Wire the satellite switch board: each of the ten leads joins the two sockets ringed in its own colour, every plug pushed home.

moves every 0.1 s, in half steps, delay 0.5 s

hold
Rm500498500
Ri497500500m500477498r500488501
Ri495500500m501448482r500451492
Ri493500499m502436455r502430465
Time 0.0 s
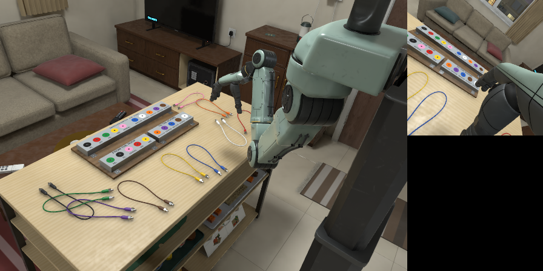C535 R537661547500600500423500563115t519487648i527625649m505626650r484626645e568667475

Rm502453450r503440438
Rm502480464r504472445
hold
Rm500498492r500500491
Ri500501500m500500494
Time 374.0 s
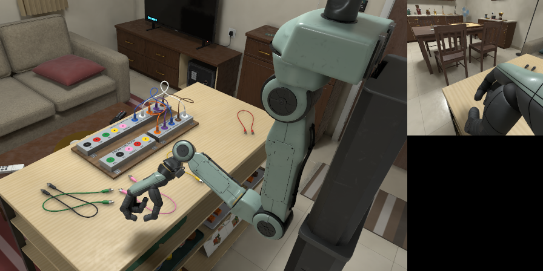C535 R469702421500583444400498496007t522538629i524575630m508552589r486548579e569678413

Re502480498
Re502482500
R500498500
hold
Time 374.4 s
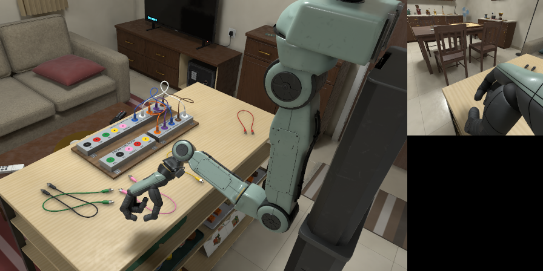C535 R469702421500583444400498496007t522538629i524575630m508552589r486548579e571669412

Re500496500
hold
hold
hold
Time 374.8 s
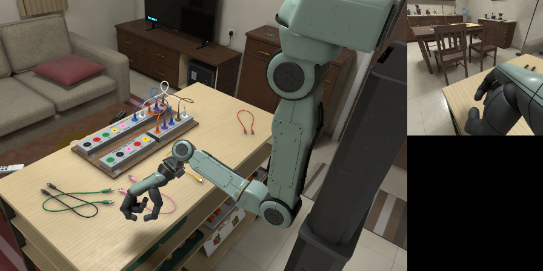C535 R469702421500583444400498496007t522538629i524575630m508552589r486548579e571664412

hold
R507494516500494496500t500497500i500503500
R516488537500486494500
R529486562502486496500
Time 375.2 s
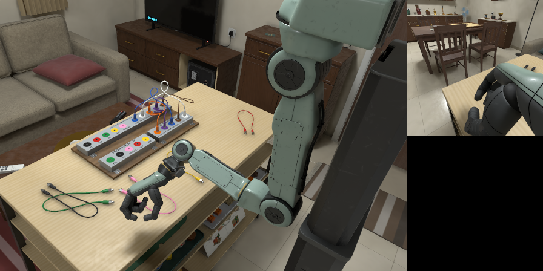C535 R469702421500583444400497496007t522538629i524575630m508552589r486548579e571663412

R539486584506488500500
R547494593508490502500
R547506595510492503500
R545520593510492503500
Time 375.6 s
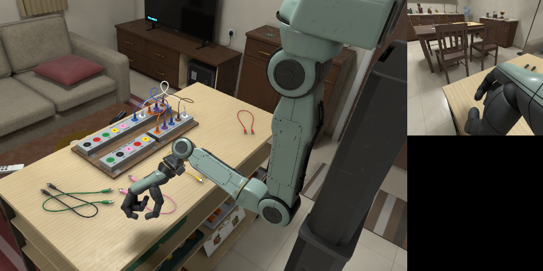C535 R470701423503583444400499493009t522537629i524576630m508552589r486548579e570663413

R543532591510490503500
R541544584512490503500
R540552578512492503500
R533546562508494500500
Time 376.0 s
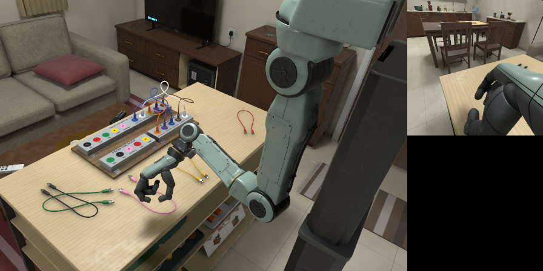C535 R479700441506585448401498485011t522535629i524578630m508552589r486548579e563664416

R522534543506496500500
R511518523
hold
R500500500
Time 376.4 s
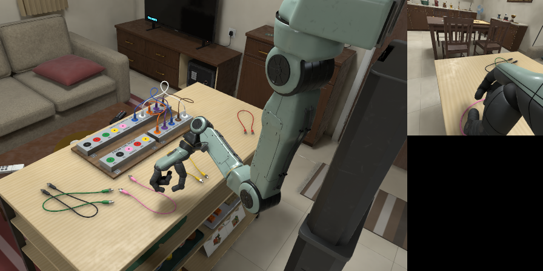C535 R488708461506589455402496479011t522535629i524578630m508552589r486548579e558664423

hold
R500504498502498500500
R501518490502492500500
R503534480500484500500
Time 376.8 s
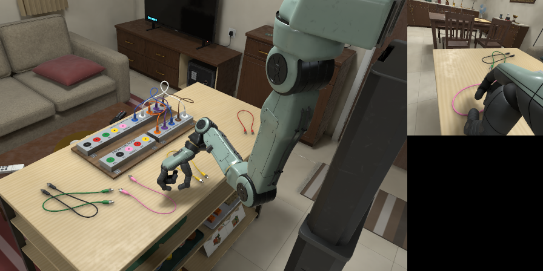C535 R492714469506590457403496477011t522535629i524578630m508552589r486548579e555664428

R503540478500480500500
R503540480502480500500
R503534486502486500500
R502526492
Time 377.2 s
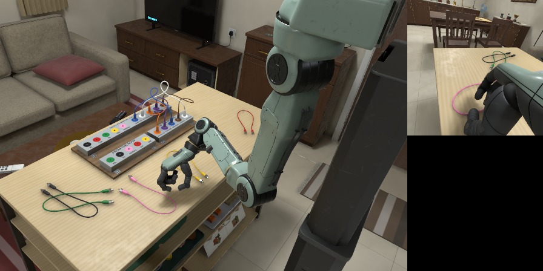C535 R493716468508591459403496474011t522535629i524578630m508552589r486548579e555664427

R500522496
R500522496500500500500
hold
R500510498t499501501i500498500
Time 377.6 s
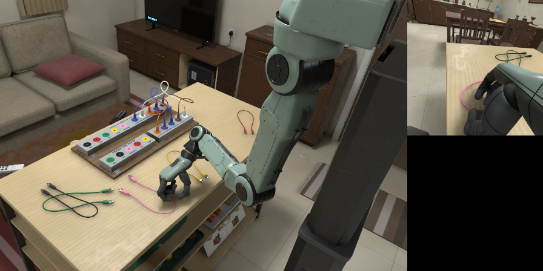C535 R493723464513591460408497462011t522535629i524578630m508552589r486548579e554663428

Rt498504501i500495500
hold
Ri500495500
Ri500495500
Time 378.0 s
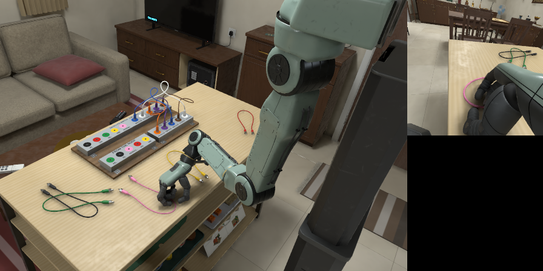C535 R494727463514591461408497461010t524536628i524578630m508552589r486548579e554663429

hold
Rt498502501i501496500
Ri501496500
Rt498502501i500496500
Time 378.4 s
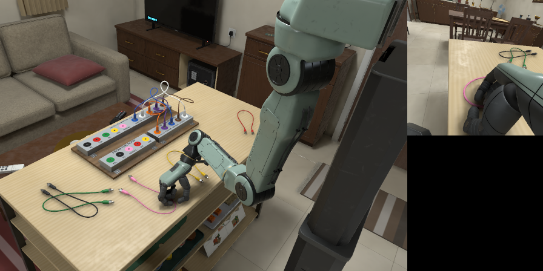C535 R494727463514591461408497461006t524538627i524573630m508552589r486548579e554663429

Rt498503501i500496500
Rt498503501i500496500
Rt498504501i501496500
Ri501496500
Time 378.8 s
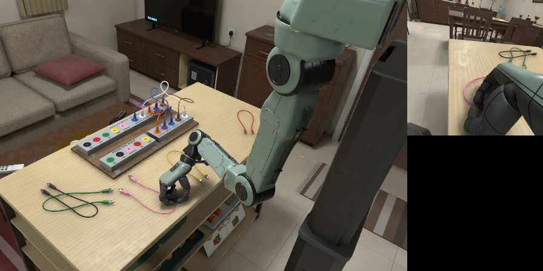C535 R494727463514591461408497461002t524540627i525568630m508552589r486548579e554663429

Rt498503501i501496499
Rt498503501
Rt498503501
hold
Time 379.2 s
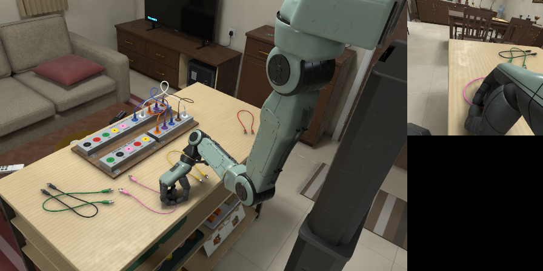C535 R494727463514591461408497461000t524542627i525564630m508552589r486548579e554663429

Rt498504501
hold
Rt498500500i500499499
Rt498502500i500496498m500500499r500500499
Rt499504499i501494497m500500496r500500496
Rt499505499i501494497
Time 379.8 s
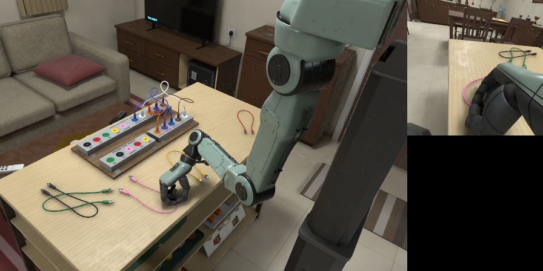C535 R494727463514591461408497461000t524544628i526561631m508552589r486548579e554663429

R500500498m500500496r500500496
R500492496m500500496r500500497
R500484498t499505498i501494496m500500496r500500497
R500476500t499504499i501495497m500500496r500501497
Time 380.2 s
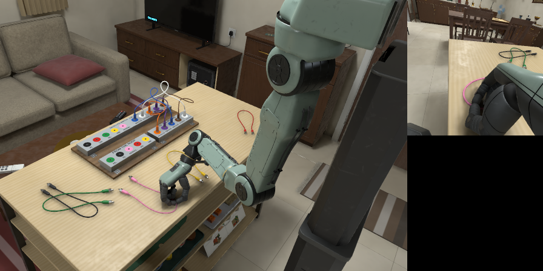C535 R494727463514591461408497461000t524544627i525561630m508553589r486548579e554663429

R500472500t498502499i500496497m500500496r500501497
R500472500r500501498
R500484500m500500499r500501499
Rm500500501r500501501
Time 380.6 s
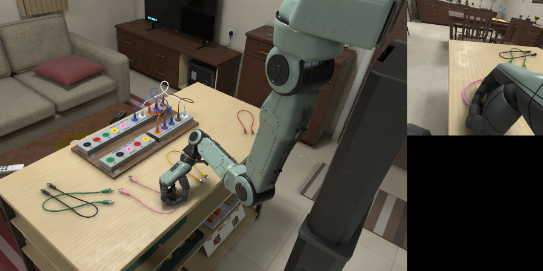C535 R494726463514591461408497461000t524545628i526561631m508553583r486548574e554664428

hold
Rr500500501
R498498500m500500501
R490488503500508498500
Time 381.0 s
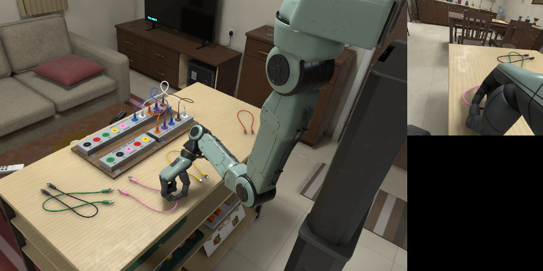C535 R494721463513591461408497461000t524545628i525561631m508553579r486550570e555664428

R479476509500516494500
R469462514501524490500
R463452520503530488500
R459448520503534490500t499503499
R459448520501536490500i501495497r500500499
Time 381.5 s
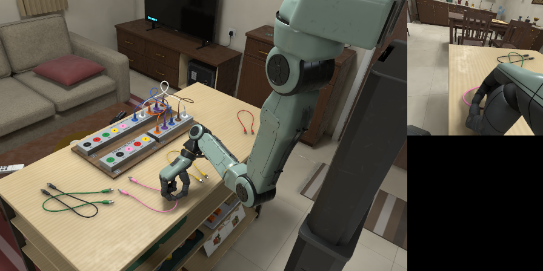C535 R493720463513591460408497462000t524545628i525561631m508553580r486550572e555664428

R459448520501536490500t499504499m500501498
R457446520503534490500t499505498i501494496m500501497r500501497
R457446520503536490500
R459448520500536492500t500505497i502493495m500500498r500501498
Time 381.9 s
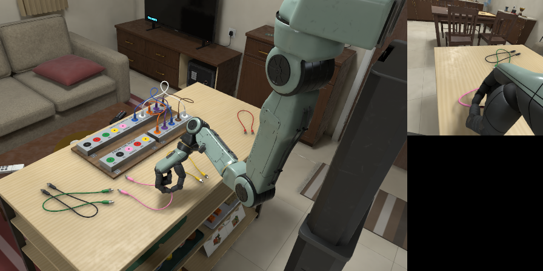C535 R487712466513590459403504477000t523544628i525561631m508553580r486550572e554663428

R459450520500536492500r500501499
R457448522502534492500m500501499
R457448522502534494500r500500499
R459448520502536494500i500493496
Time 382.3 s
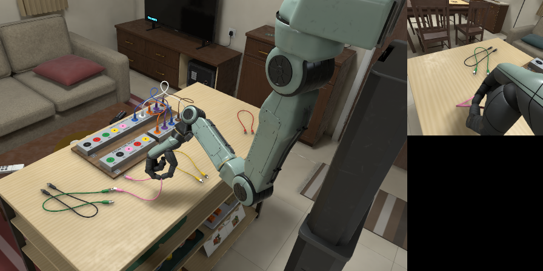C535 R478701470509590457401512504000t523545628i525561631m508553579r486550570e552663429

R461448516502536494500m500500499
R463448514502536494500
R465448512502536494500
R468450506502536494500t499506498
